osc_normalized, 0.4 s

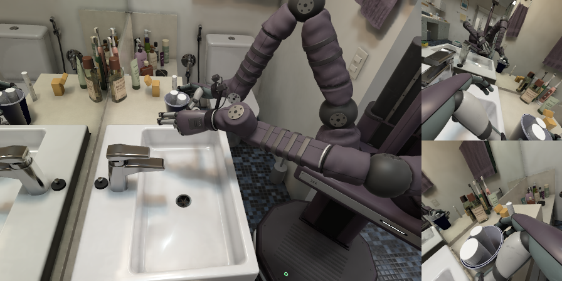R 252 -724 91, 78 -33 -53, -39 -92 0, 84, tips 14 -6 140, 21 94 140, 4 94 140, -13 89 136, -28 91 121. L 370 -612 171, -41 -74 -53, -88 48 0, 104, tips 15 17 140, 24 -102 140, 6 -102 140, -9 -33 70, -22 -32 62. Camera 920 -122 741, -62 -40 -68, -61 78 10

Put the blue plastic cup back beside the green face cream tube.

[0.208, -0.390, 0.086, -0.002, 0.000, -0.294, -0.22, 0.000, 0.000, 0.000, -0.001, -0.007, 0.000, 0.000, 0.000, 0.000, 0.000, 0.000, 0.000, 0.000, 0.000, 0.000, 0.000, 0.000, 0.000, 0.000, 0.000, 0.000, -0.84, 0.000, 0.000, 0.000, 0.000, 0.000, 0.000, 0.000, 0.000, 0.000, 0.000, 0.000, 0.000, 0.000, 0.000, 0.000]
